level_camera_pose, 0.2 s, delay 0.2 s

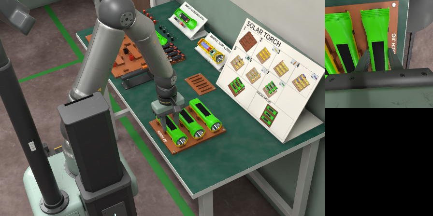R -71 1156 1219, 0 100 0, -89 0 -46, 40. Camera 1206, -6 66 75, 100 9 0
R482789555500600500411500454040

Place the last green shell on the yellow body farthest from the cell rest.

R482790555500600500411500454052
